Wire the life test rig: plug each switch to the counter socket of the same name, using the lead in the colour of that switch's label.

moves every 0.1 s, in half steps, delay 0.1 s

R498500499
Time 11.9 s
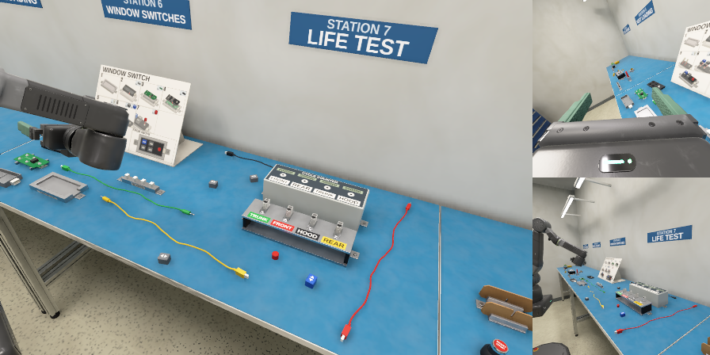C536 R371593427419507558557535575110e370517355

B501498501
B503492503
B506484507
R503498497 B509475510
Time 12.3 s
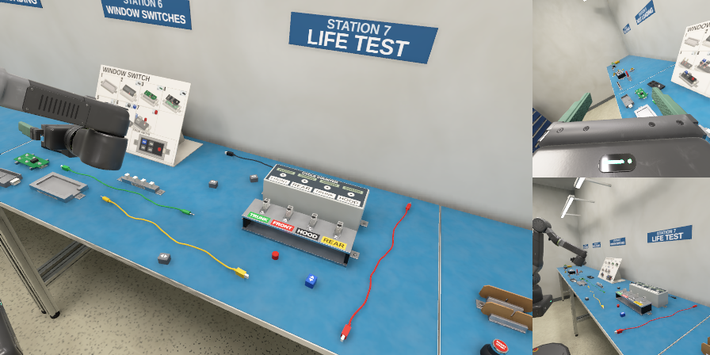C536 R372593426419507558556535575110e371517355

B512468514
B514461517
B517455519
B519450521
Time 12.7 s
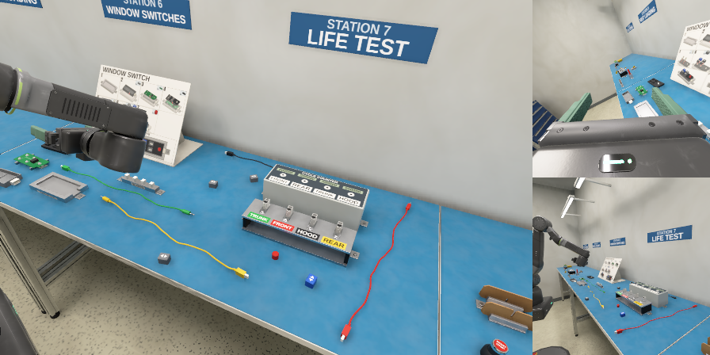C536 R382593422416507554553535577110e383517351

B521446523
B522442525
B524438526
B525436527
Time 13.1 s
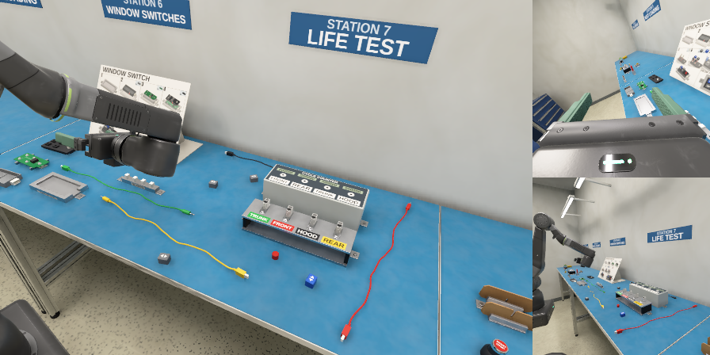C536 R400593415412507548547535581110e404517345

B525436528
B525437528
B524438527
B523439526
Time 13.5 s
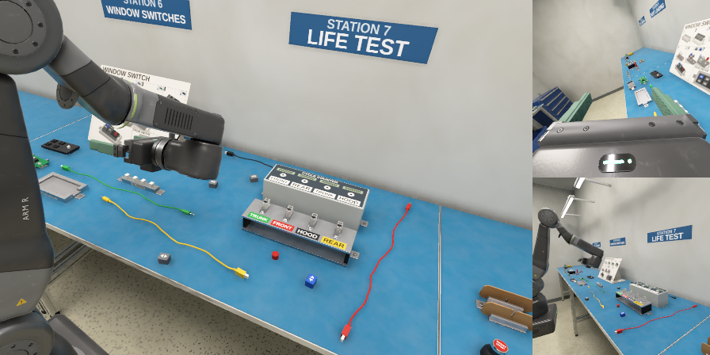C536 R420593409409507540540535585110e430517339

B522442524
B521446522
B519452521
B516457519
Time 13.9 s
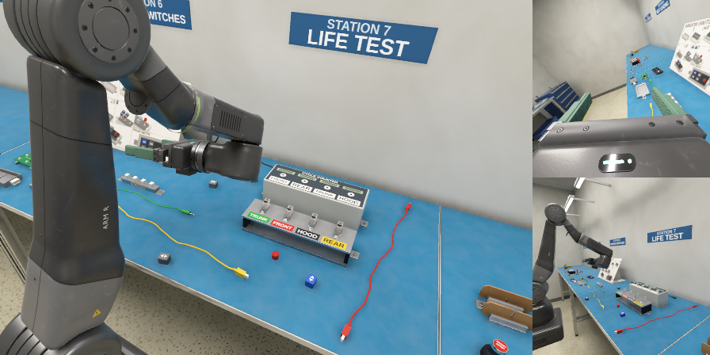C536 R438593406406507533533535588110e454517337

B513464516
B511470512
B508478509
B505486506
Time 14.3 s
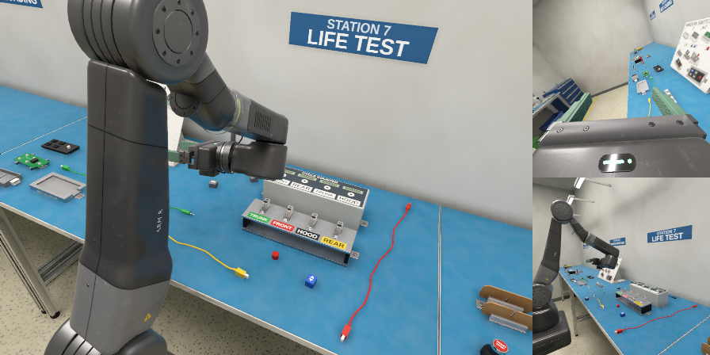C536 R449593404404507529529535589110e469517336

B502494503
hold
hold
hold
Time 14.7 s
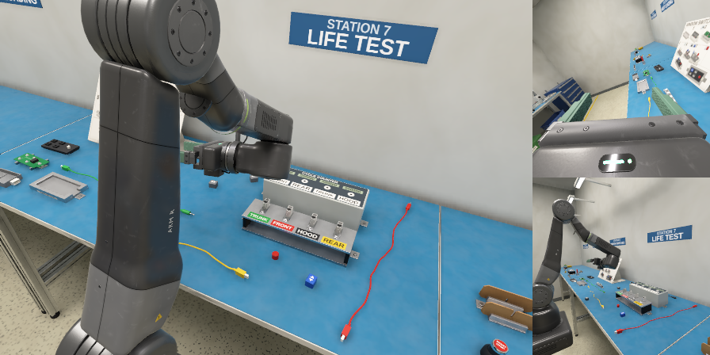C536 R450593404404507528529535589110e473517336

hold
R529502490502510496460
R560506482504522491460
R579508475506528487460
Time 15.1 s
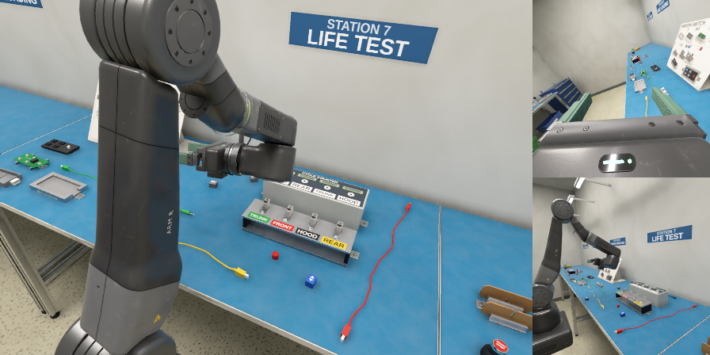C536 R455593403406509533534533588110e473516334

R587510473505530485500
R590510475505532485460
R589510474503532486460
R590510475502532485460
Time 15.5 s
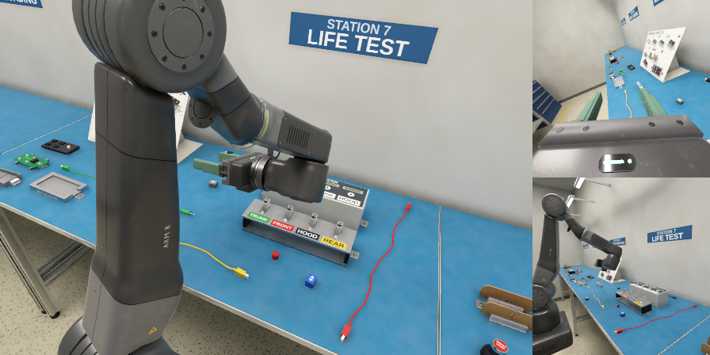C536 R475595397418516555557525578068e475515326

R592510474501532483468
R592512474501532483500
R592510474500532484500
R592510474500532484500
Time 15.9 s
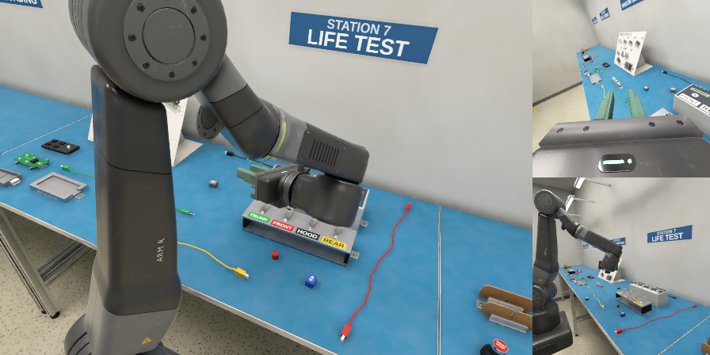C536 R495598391436525573577516562025e477514319

R592510474500532484500
R593510476497532483500
R595510475495532484500
R595512475495532484500
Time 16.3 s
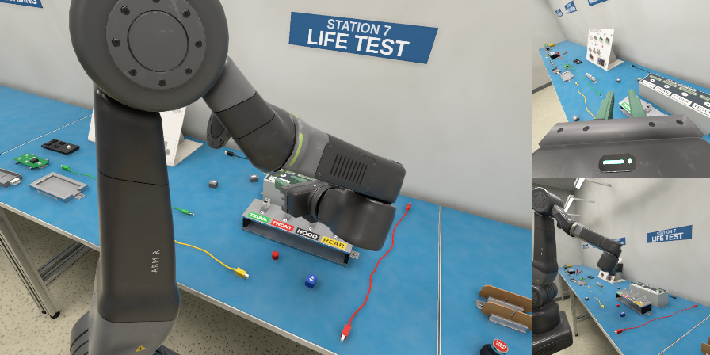C536 R517600386459532585591507541025e478513314

R595512475492532484500
R595510475492532484500
R595510475493530485500
R595512475492530486500
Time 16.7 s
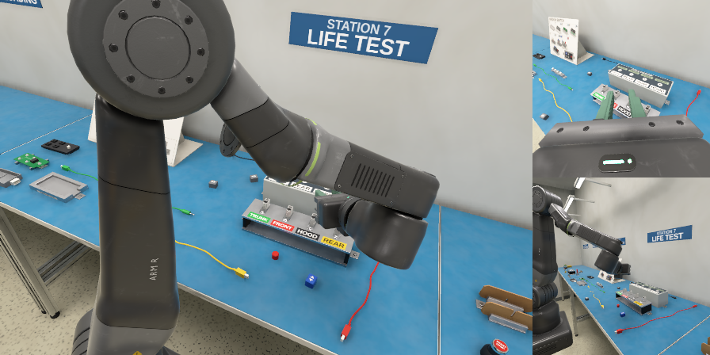C536 R538603380485540590598497518025e480514312

R596512477489532486500
R595510475489532486500
R595510475488532488500
R595510475488530488500
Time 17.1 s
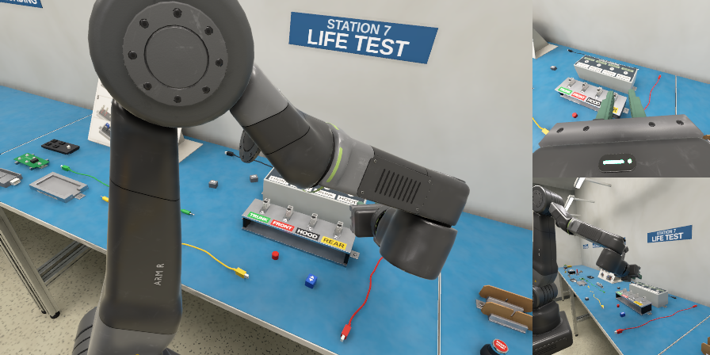C536 R560605374510547588599487496025e484515311

R593510476488530488500
R584510480488528491500
R568508484490522495500
R537504492495512496500
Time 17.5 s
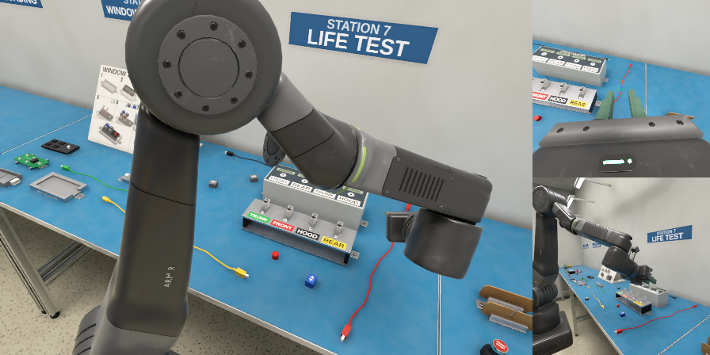C536 R580608369531553579595479477025e489516311

hold
hold
R497498502
hold
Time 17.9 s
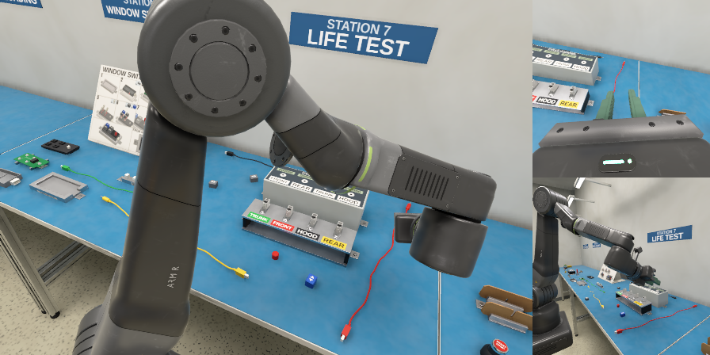C536 R583608368534553577594478474025e490517312

hold
R496498500
hold
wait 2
R508512525499504503500
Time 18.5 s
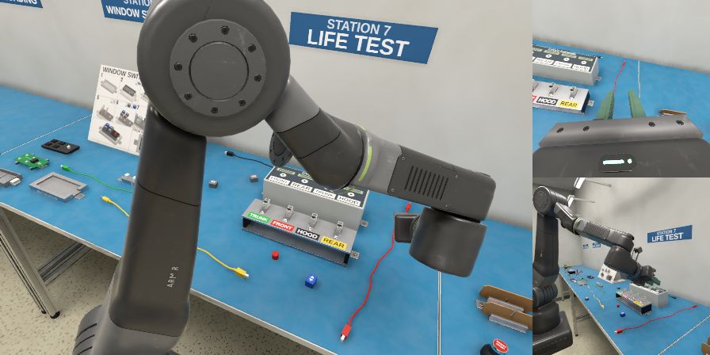C536 R583608368534553577594478474025e490517312

R520528551497510507500
R527540568496512509500
R534544575499514510500
R534548580499514510500
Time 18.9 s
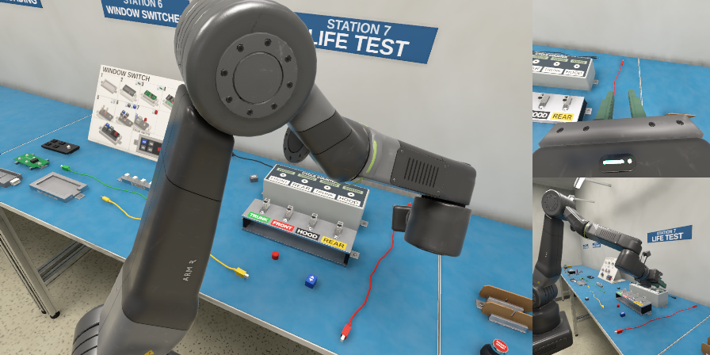C536 R588615379536557574593483467025e495519317

R533548578499514510500
R533548578499516510500
R533548578499516510500
R535548577501516509500
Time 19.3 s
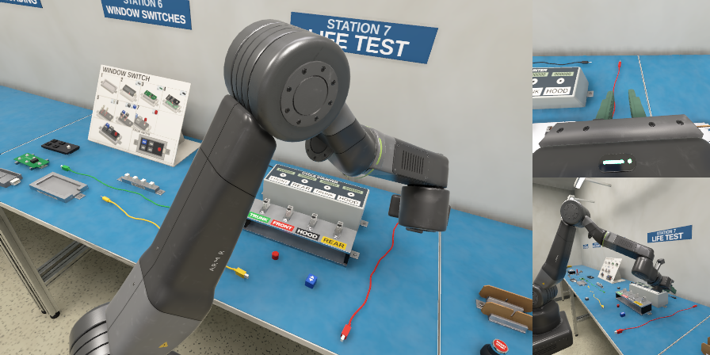C536 R596626397540561569590490457025e505527330

R535548577501516509500
R535546577501516509500
R533546578501514509500
R534548575501510506500
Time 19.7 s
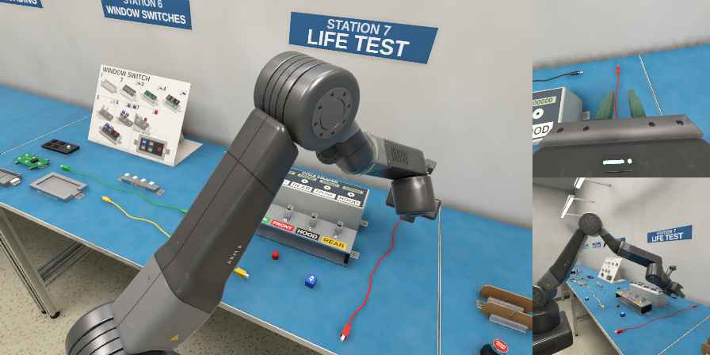C536 R605637415543564564585497447025e513538344

R533550574500508504500
R529548562
R521542546
R510522524
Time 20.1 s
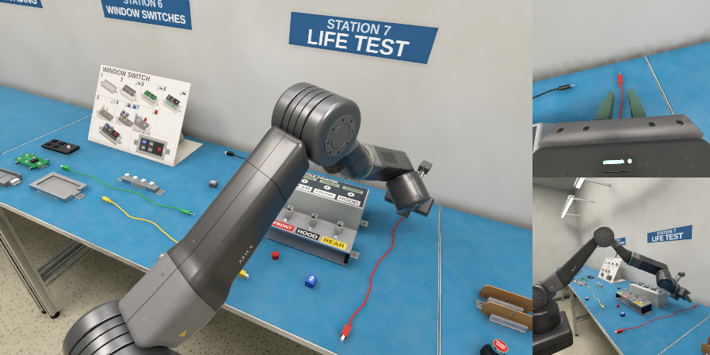C536 R612649430543565562582500443025e520552356

R501504506
hold
hold
hold
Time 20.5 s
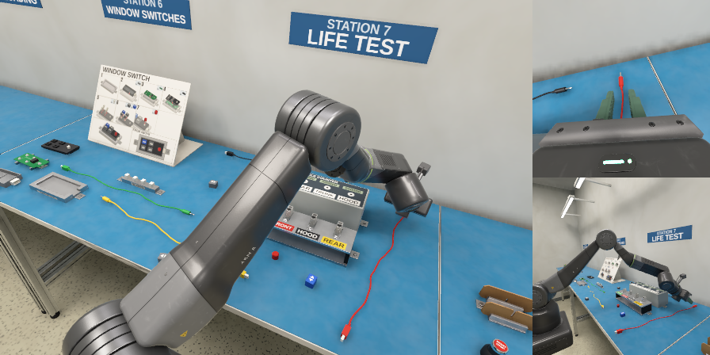C536 R613650432544565562582500443025e521555359

hold
R498498497
R498496497
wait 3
R508506514
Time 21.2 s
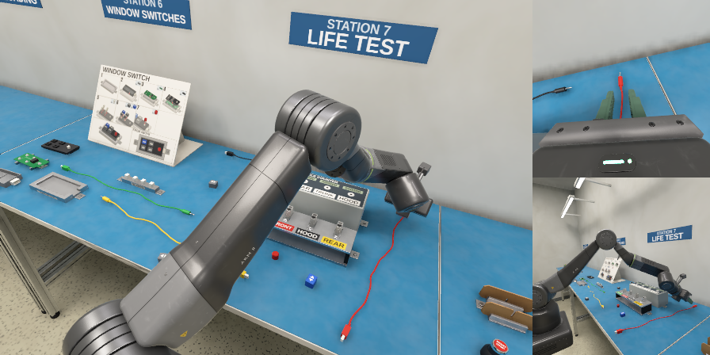C536 R613650432544565562582500443025e522555359

R518514529
R525526541
R528530546502500499500
R520532537
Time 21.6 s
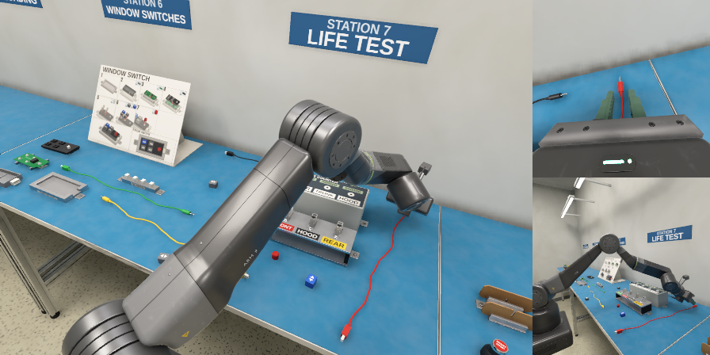C536 R617654437543565562582500443025e524562363

R511528522
R505516509
R501508502
hold
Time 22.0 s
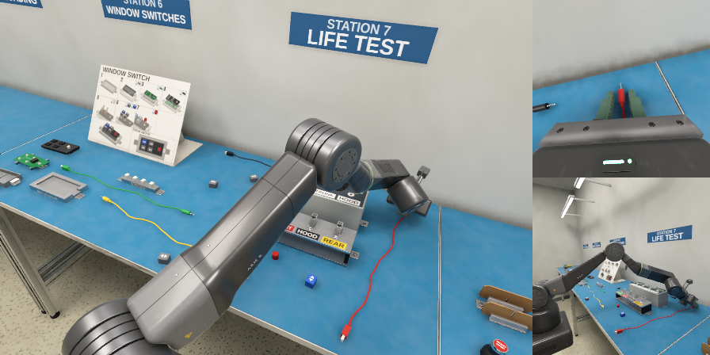C536 R620660443543565563582500443025e527571367

hold
R496498498500500500474
hold
hold
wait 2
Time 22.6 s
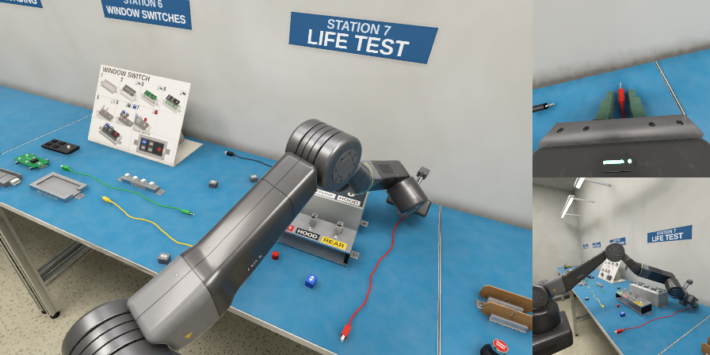C536 R620661443544564563582500443025e527571367

hold
hold
hold
R497464499499492498500
R493428500497484499500
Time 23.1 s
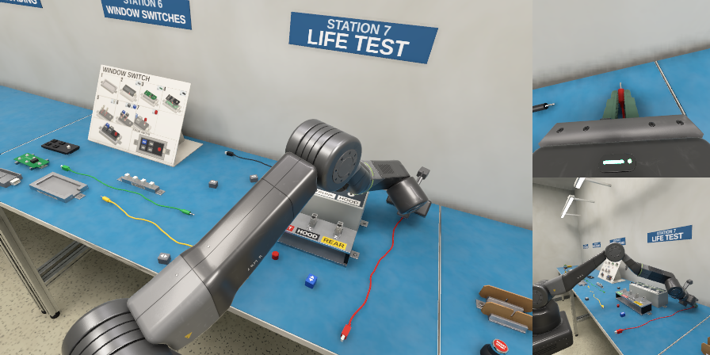C536 R620660443543565563583500444010e527571367

R489404497492476498500
R489400497488470496500
R490394499485468495500
R489394497484470493500
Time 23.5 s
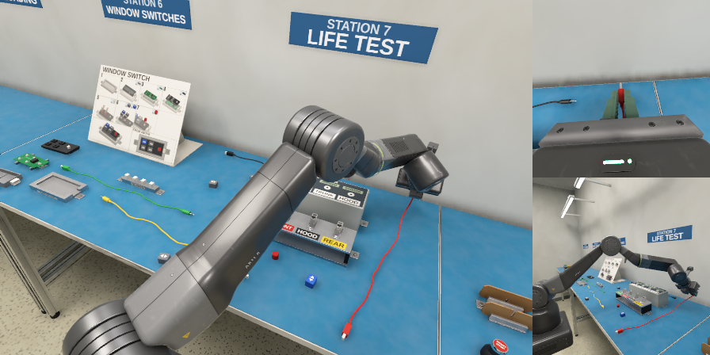C536 R619639443532568566592494461010e525563362

R489396497483470492500
R489396497482472490500
R489398497479472489500
R485398498478474487500
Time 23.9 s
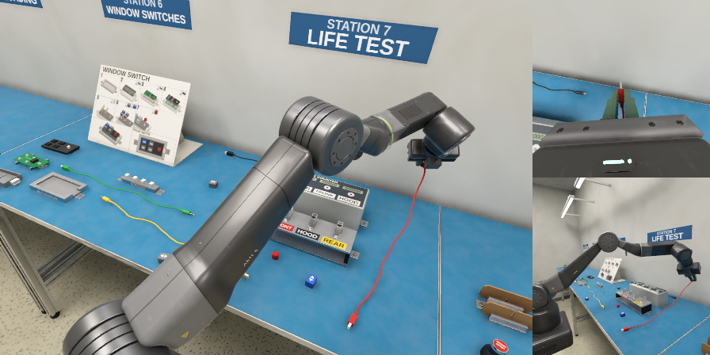C536 R617617443523575562597484484010e523558360

R473402498477474486500
R457408495477476486500
R439426493476476487500
R421446490476476487500
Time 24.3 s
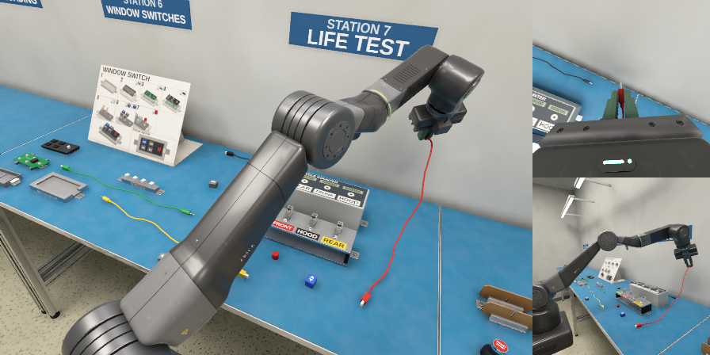C536 R610596442520583552596473507010e520556362

R408472488475478485500
R401492488473478486500
R401510488473478486500
R404520488473480486500
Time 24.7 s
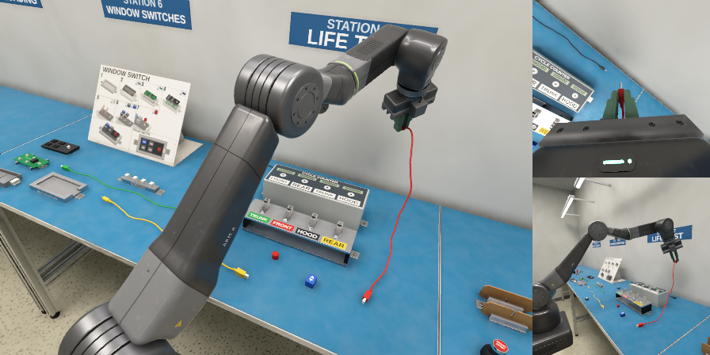C536 R590592440521590538589466529010e506543360

R406522487473480486500
R406522487473480486500
R407522486473480486500
R408522488474480488500
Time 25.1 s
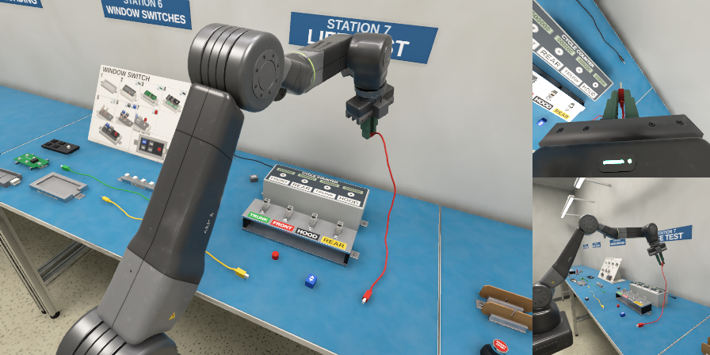C536 R570597437527594523579465550010e491533358

R408522488474480488500
R410522487473480486500
R411520489473480486500
R412522490474478488500
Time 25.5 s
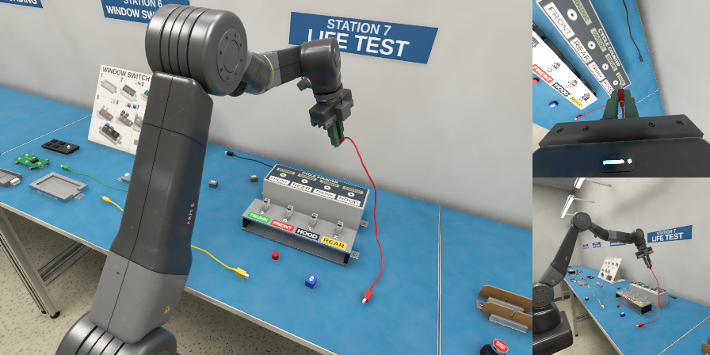C536 R550602434534594508566469568010e479527356

R413524492474478488500
R414524496473478486500
R416526504475478485500
R423530516477478486500
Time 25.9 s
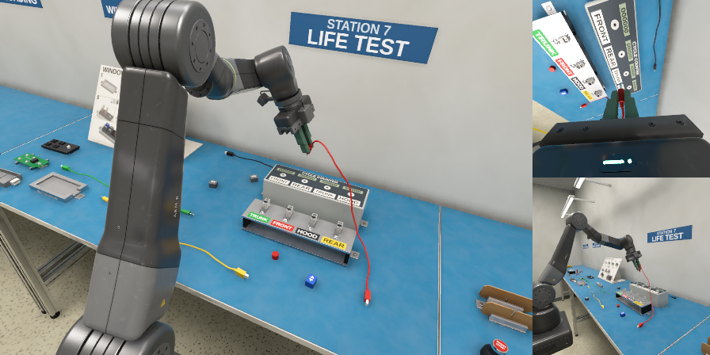C536 R530608434544590496550479584010e469525357

R442534535477476486500
R461540554477476486500
R481548561477476486500
R494556555480474486500
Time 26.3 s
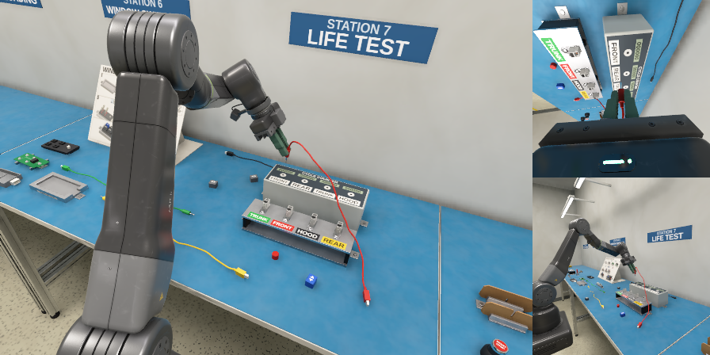C536 R519616443555583490533490594010e463531366

R499562536484478489500
R499562517489482490500
R500540504494490494500
R501512497
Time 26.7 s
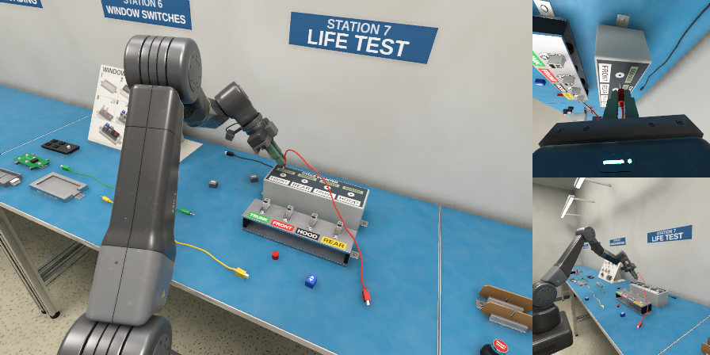C536 R518630451563577489517500598010e461541378

hold
hold
hold
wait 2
R503498498
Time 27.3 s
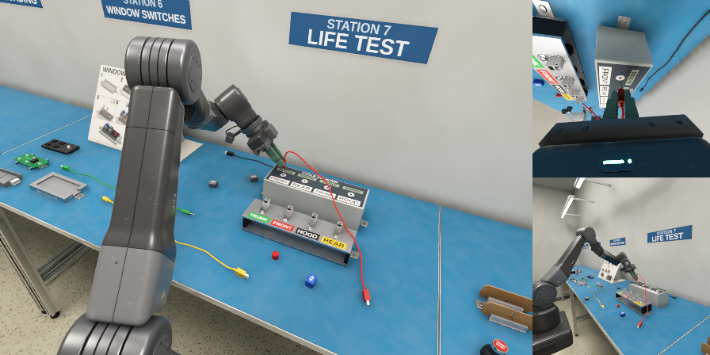C536 R519630451563577489517500599010e461541379

hold
hold
hold
R500502496
R500506496
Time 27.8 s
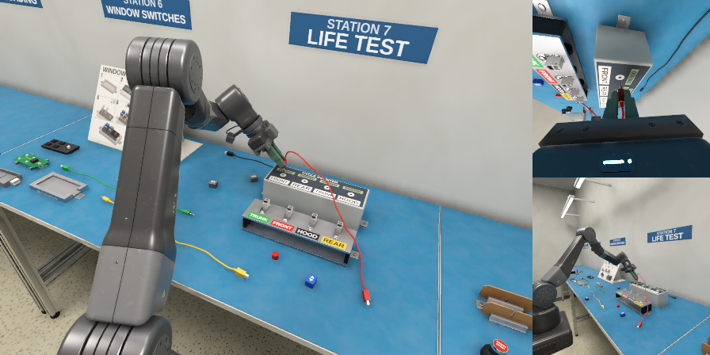C536 R519630451563577489517500599010e461542379

R499508498
R499508498
R499508498
R500510496
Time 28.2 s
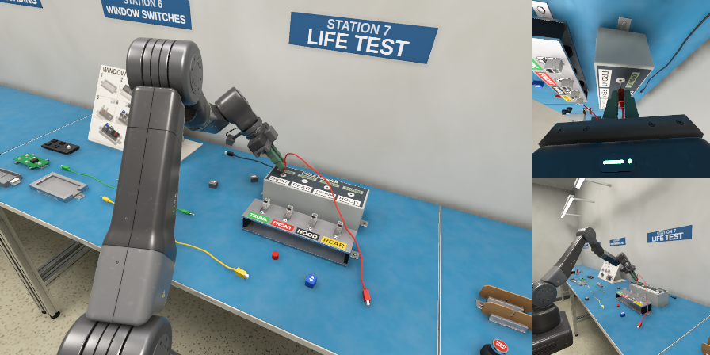C536 R519632450563577489517500599010e461542380

R501510497
R501508497
R501510497
R501512497
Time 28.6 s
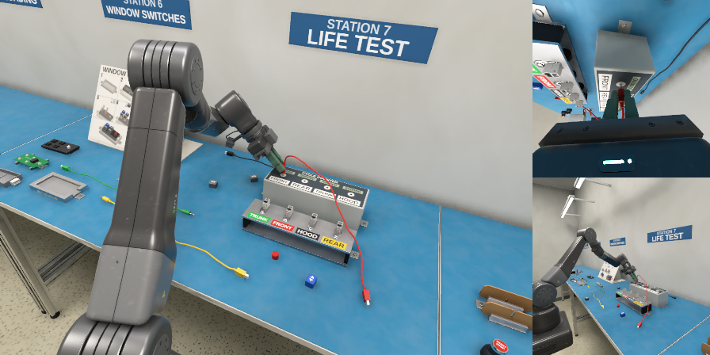C536 R519634450563577489517500599010e461543380

R501512497
R501512497
R501514497
R501518497
